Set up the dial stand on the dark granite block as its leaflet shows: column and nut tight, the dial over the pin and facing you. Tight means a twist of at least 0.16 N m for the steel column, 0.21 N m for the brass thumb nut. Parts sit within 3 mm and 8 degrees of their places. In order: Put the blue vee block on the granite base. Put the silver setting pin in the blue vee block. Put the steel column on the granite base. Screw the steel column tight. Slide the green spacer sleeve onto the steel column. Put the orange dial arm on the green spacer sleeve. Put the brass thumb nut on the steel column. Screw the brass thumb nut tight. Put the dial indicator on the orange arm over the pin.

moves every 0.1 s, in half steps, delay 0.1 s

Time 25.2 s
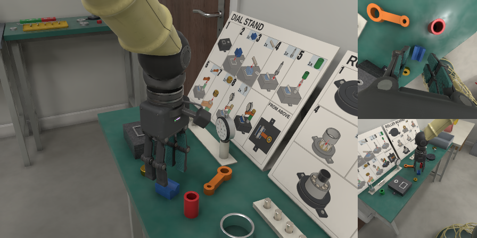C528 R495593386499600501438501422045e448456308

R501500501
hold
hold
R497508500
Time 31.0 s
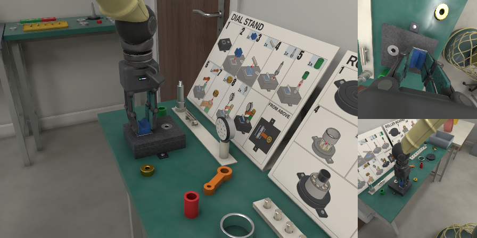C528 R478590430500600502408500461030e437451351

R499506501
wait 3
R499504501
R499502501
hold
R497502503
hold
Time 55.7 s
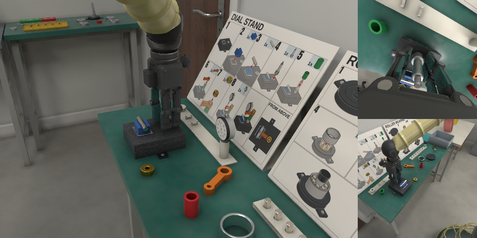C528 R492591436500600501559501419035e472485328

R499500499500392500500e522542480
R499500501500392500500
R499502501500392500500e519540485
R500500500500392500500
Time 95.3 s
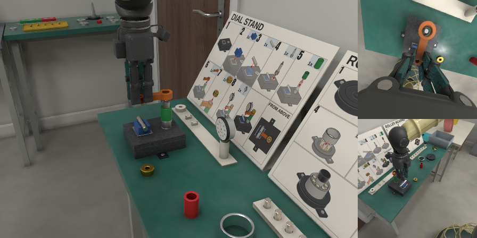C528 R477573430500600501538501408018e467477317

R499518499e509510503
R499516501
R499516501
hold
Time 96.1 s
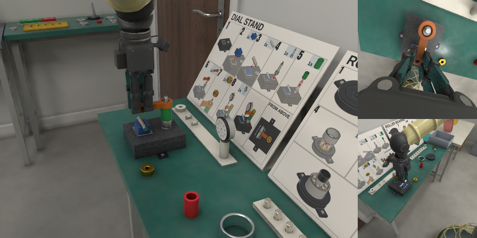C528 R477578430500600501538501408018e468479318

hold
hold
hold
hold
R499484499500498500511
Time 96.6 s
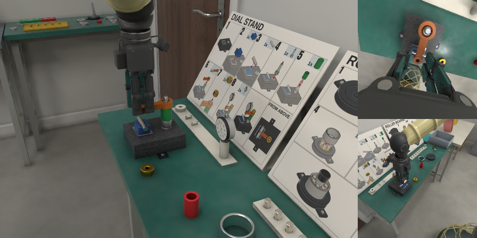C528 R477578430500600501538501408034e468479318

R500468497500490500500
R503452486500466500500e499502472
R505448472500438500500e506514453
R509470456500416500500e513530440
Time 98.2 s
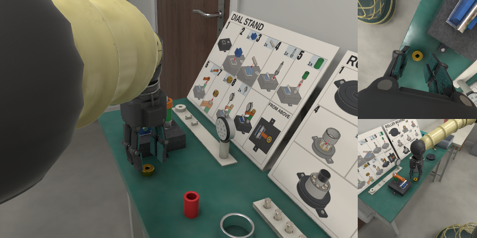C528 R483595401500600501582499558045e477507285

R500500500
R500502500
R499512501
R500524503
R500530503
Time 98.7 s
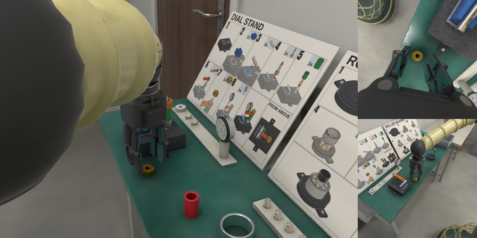C528 R483596401500600501582499557045e477507285

R499528501
R497516500
R500504500
hold
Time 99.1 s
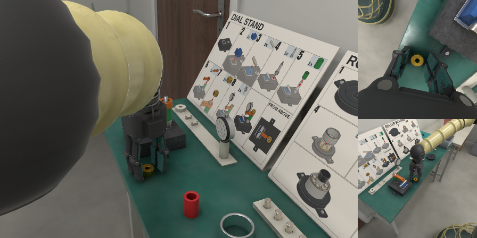C528 R483602402500600501582499557045e478509287

R500498500500500500478
hold
hold
R499500501499500499494
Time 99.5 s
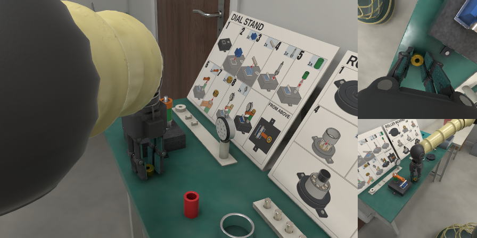C528 R483602402500600501582499557026e478509286

hold
R499500501500500500500
R500500500
hold
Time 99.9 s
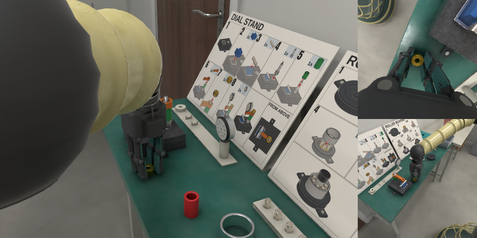C528 R483602402501600501582499557026e478509287

hold
R500482503500498500500e498500496
R500460506500490500500e496492496
R505432515500468500500e494480503
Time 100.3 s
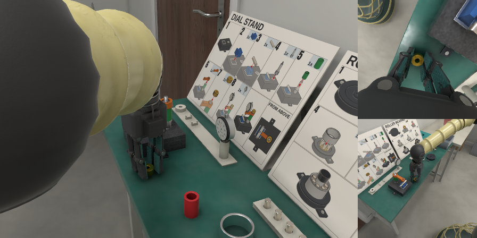C528 R483601402500600501582499558026e478509286

R508412530500446500500e495474514
R509408545499424499500e499476530
R513414556499408499500e504482542
R516426565500402500500e508488555
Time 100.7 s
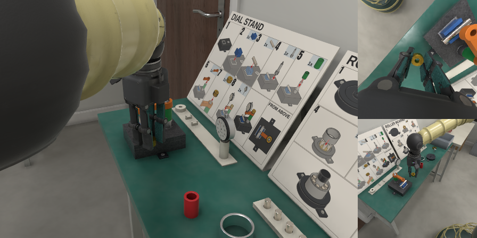C528 R485584407501600501554499584026e477504289

R517436569500402500500e511496561
R517448572500400500500e513504565
R519460573501398499500e513508568
R517476569501398499500e513514565
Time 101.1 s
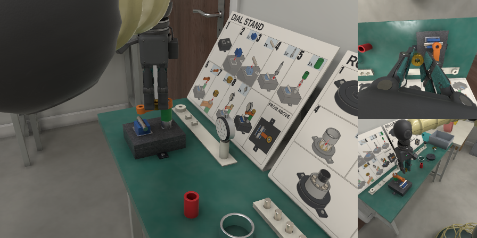C528 R488569422500600501483499599026e479503302

R516492562501396499500e513522559
R511510546501414499500e511524544
R506522528500448500500e509522528
R500520514500476500500
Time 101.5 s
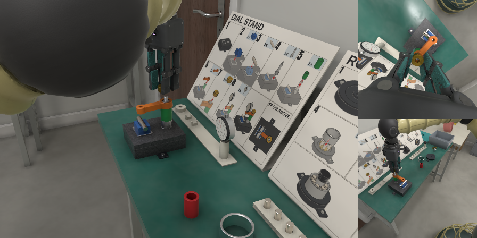C528 R492567435500600501422500563026e482507314

R500510506501492499500
hold
hold
R500500500500500500490
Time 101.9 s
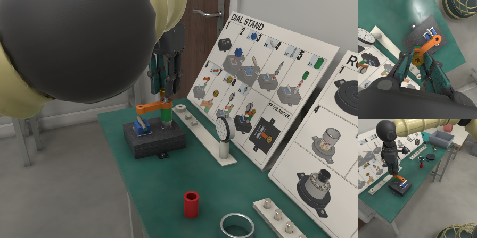C528 R492570437501600501416500554026e483509316

R501502499
hold
R500504497
R499506499
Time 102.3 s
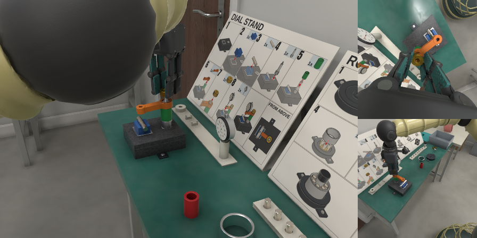C528 R492570436501600501416500554026e483509316

R499508501
R499508501
R500508500
R500508500
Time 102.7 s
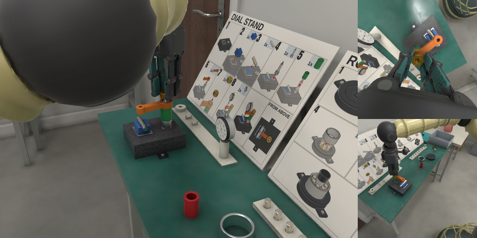C528 R492571436501600501416500554026e483510316

hold
R500500500
hold
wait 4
R500500500500544500500
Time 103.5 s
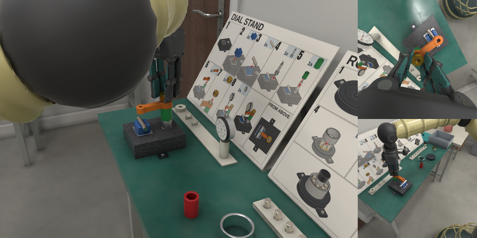C528 R492572436501600501416500554026e483510316

R501500499500586500500e493478502
R501500499500602500500
R501500499500604500500e492476500
R500500497500606500500
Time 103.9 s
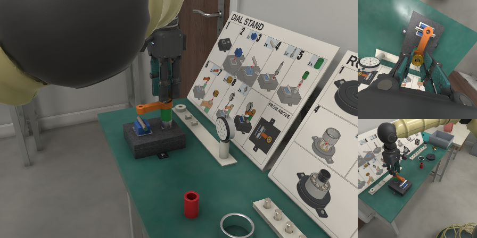C528 R492572436500600501452499588026e482506316

R500500497500606500500e490476502
R499500499500604500500
R499500499500604500500e487470505
R499500499500604500500
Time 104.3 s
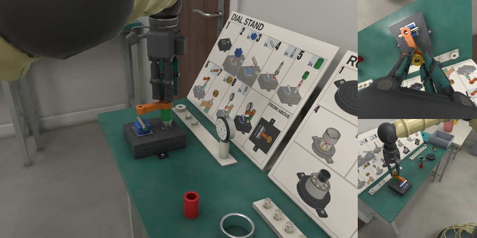C528 R492572436500600501537499593026e480500317

R499500499500606500500e485466507
R499500499500608500500
R499498499500608500500e483466509
R499498499499608501500
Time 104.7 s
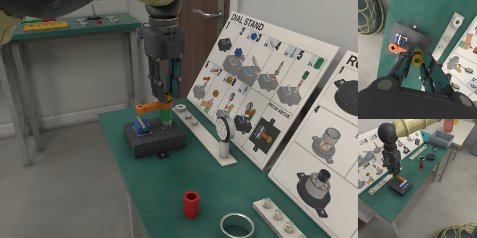C528 R492572436501600502592499539026e476493318

R499498499499608501500e479462513
R497498500500610500500
R497498500499610501500e476460516
R497498500499608501500
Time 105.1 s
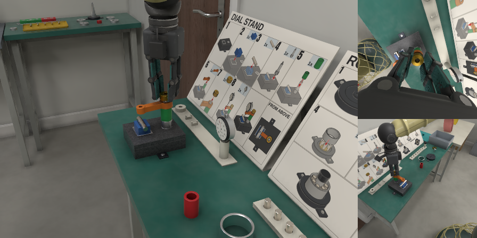C528 R492572436501600502592500460026e472485321

R497498500499608501500e474458519
R497498500500612500500
R499498501500614500500e467456526
R499498501500614500500
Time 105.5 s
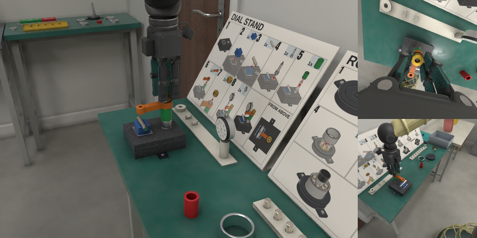C528 R492573436501600501533501405026e466475326

R500498500500612500500e461454529
R500498500500614500500
R500498500500618500500e451452539
R500498500500618500500
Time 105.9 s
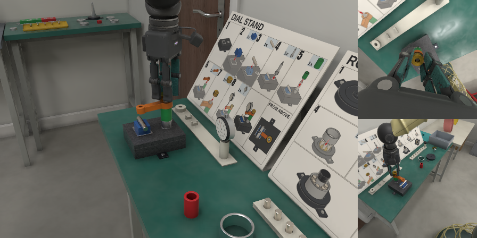C528 R492573436500600501450501414026e458465333

R501498501500616500500e446454548
R501498501500594500500
R503498500500562500512
R503498500500532500500
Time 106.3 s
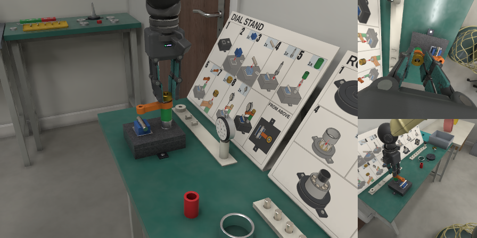C528 R492573436500600502404501472026e447456342

hold
hold
hold
hold
R497500500499450499500e528520474
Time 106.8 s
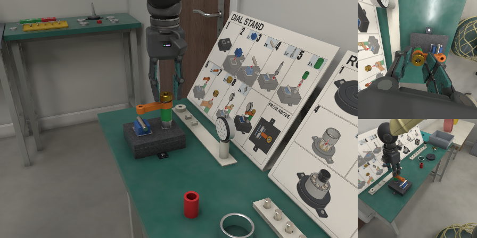C528 R493573436500600502402501481038e445455344

R497500500499400499500
R501502499500382500500e558548448
R499500501500382500500
R496500502500382500500e553552456
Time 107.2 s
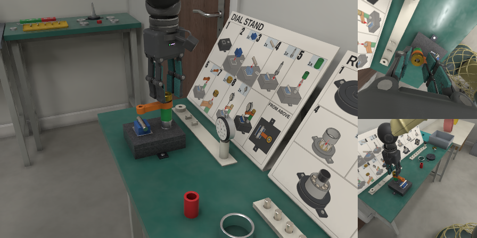C528 R492573436501600501429501430038e453461336

R497500500500380500500
R501502499500384500500e546552464
R500502500500386500500
R499500501500388500500e538550475
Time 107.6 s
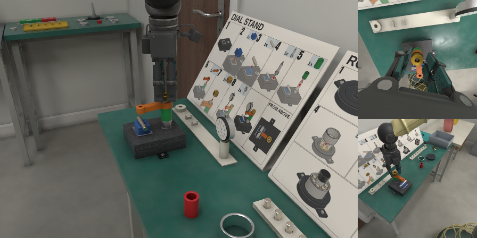C528 R492572436501600501499501400038e463472328

R499500501500388500500
R500500500500388500500e531548480
R499500499500390500500
R500502500500392500500e525542485
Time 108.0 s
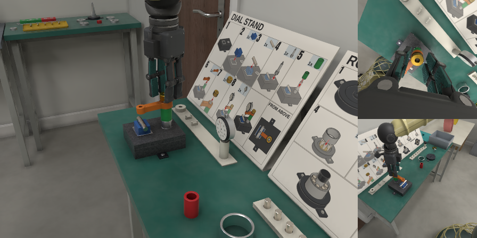C528 R492572436500600501581500441038e470482322

R500500500500392500500e525542485
R499502501500392500500
R499500501500392500500e518536490
R499500501501392499500e518538490
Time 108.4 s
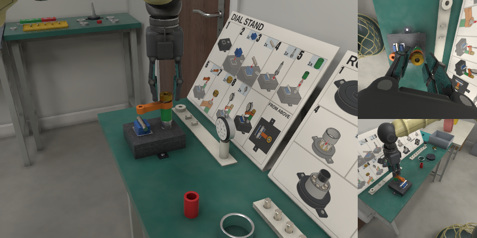C528 R492572436500600501600500508038e475490319

R500500500501392499500e517536491
R500500500499392499500e515534493
R499500501499394499500
R499502501500396500500e513530495
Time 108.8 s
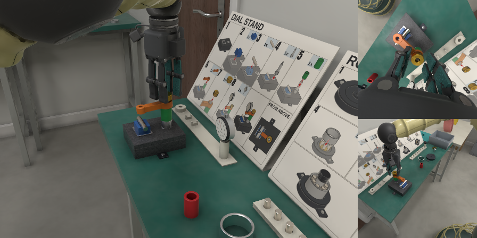C528 R492572436501600501562499578038e479498318

R500500500500398500500
R500500500500398500500e513532495
R499498501500396500500
R499500501500396500500e510528496
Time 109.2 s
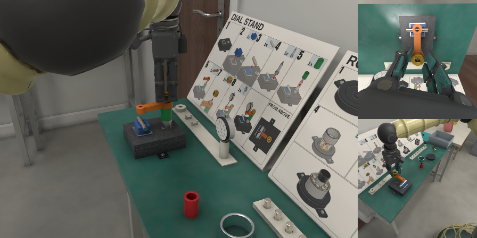C528 R492573436501600501489499599038e481504317

R500500500500404500500
R499502499500426500500e507522498
R499500501500450500481
R499500501500476500500
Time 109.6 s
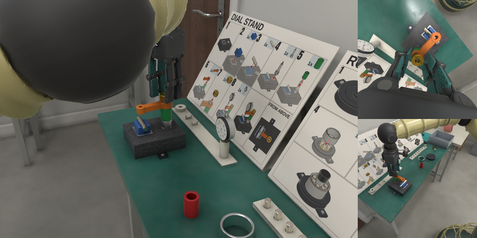C528 R492573436500600501422500563038e483509316

hold
R500500500500500500500
hold
hold
R500500500500542500490e497492500
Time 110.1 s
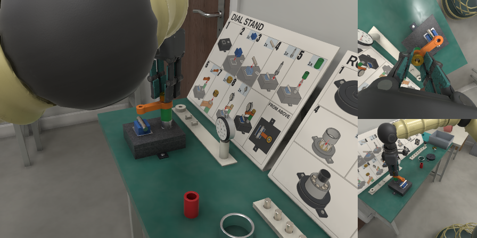C528 R492573436500600501416500554027e483510316

R500500500500586500500
R500500500500602500500e492474503
R500500500500602500500e493478504
R500500500500604500500
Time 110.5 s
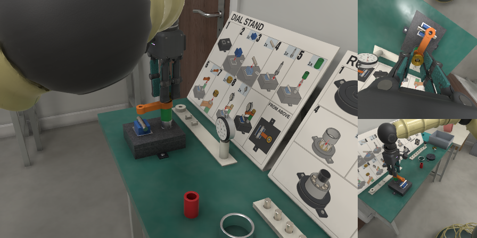C528 R492573436500600501452499588026e482507316

R500500500500604500500e490474504
R500500500500604500500
R500500500500604500500e489472506
R500500500500604500500
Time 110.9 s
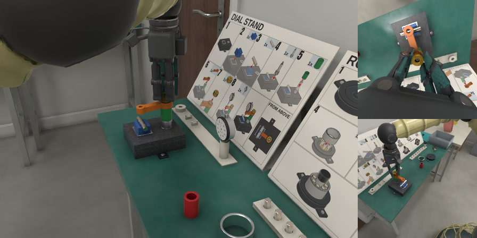C528 R492573436501600501518499598026e480501317

R500500500500606500500e486470506
R500500500500606500500
R500500500500608500500e483466509
R500500500500608500500
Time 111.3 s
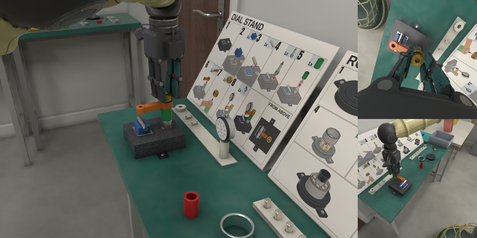C528 R492573436501600501583499556026e477494319

R500500500500608500500e480464512
R500500500500608500500
R500498500500608500500e478462515
R500498500499608501500
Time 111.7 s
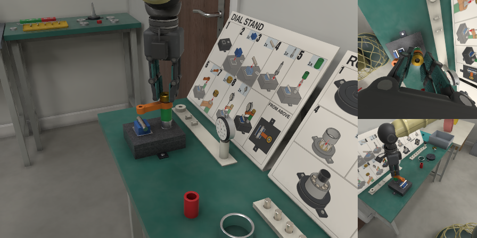C528 R492573436501600501595500469026e472486321

R500498500499608501500e475460518
R500498500500610500500
R500498500500612500500e468454522
R500498500500614500500
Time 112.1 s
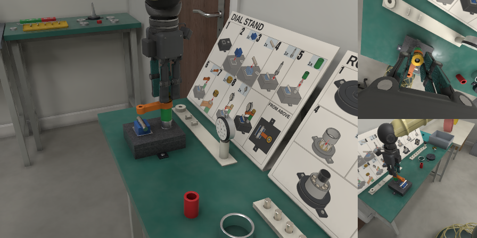C528 R492573436500600501552501414026e467477325

R500498500500614500500e461452529
R500498500500614500500
R501498499500618500500e453452538
R501498499499618499500
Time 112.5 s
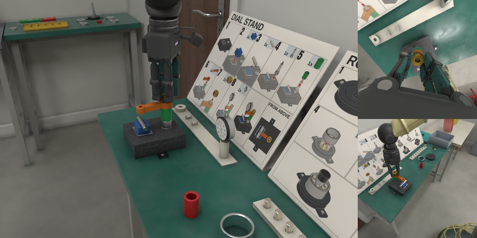C528 R492573436500600502460502408026e458466332

R501498499499616499500e447454546
R501498499499594499500
R501498499500562500512
R501498499500532500500
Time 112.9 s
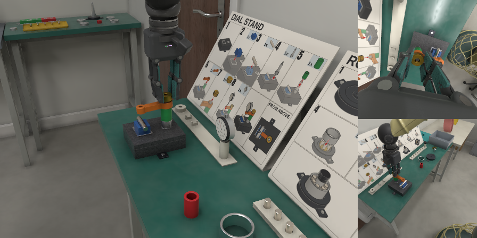C528 R492573436501600502406501467026e448457341

hold
hold
hold
hold
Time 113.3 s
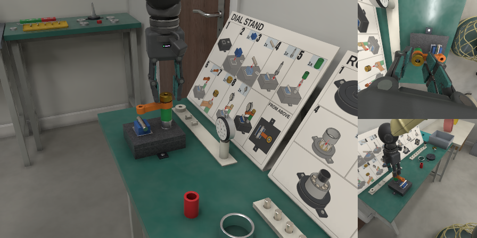C528 R492573436501600502402501481038e446456342

hold
R497500500499450499500e528520477
R497500500499400499500
R501502499500382500500e558550451
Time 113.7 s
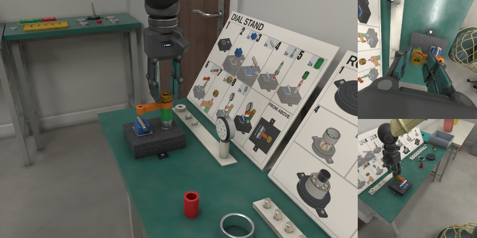C528 R492573436501600501410501456038e448457341

R501500501500382500500
R499500501500384500500e550552459
R499500501500386500500
R501500499500388500500e543552467
